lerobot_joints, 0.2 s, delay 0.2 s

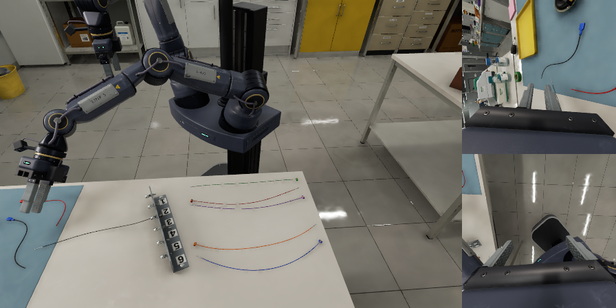R joints -42 11 -18 93 -15 85 64, 388 -134 255, 0 1 -100, -61 -79 0, 110. L joints -38 81 -60 43 0 37 148, 789 73 100, 72 34 -61, -53 -31 -79, 22. Torso joints 480. Camera 767 721 634, -57 -50 -66, -66 75 0
{"right_j1.pos": -42.4, "right_j2.pos": 11.1, "right_j3.pos": -18.3, "right_j4.pos": 93.3, "right_j5.pos": -14.5, "right_j6.pos": 84.6, "right_j7.pos": 64.3, "right_grip.pos": 100, "left_j1.pos": -38.2, "left_j2.pos": 80.9, "left_j3.pos": -60.2, "left_j4.pos": 43.3, "left_j5.pos": -0.1, "left_j6.pos": 37.3, "left_j7.pos": 147.6, "left_grip.pos": 20, "t1.pos": 480.2}

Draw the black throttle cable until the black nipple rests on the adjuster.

{"right_j1.pos": -42.4, "right_j2.pos": 11.0, "right_j3.pos": -18.3, "right_j4.pos": 93.4, "right_j5.pos": -14.5, "right_j6.pos": 84.6, "right_j7.pos": 64.3, "right_grip.pos": 100, "left_j1.pos": -40.1, "left_j2.pos": 75.2, "left_j3.pos": -58.0, "left_j4.pos": 51.7, "left_j5.pos": 1.6, "left_j6.pos": 37.0, "left_j7.pos": 146.1, "left_grip.pos": 15, "t1.pos": 480.3}
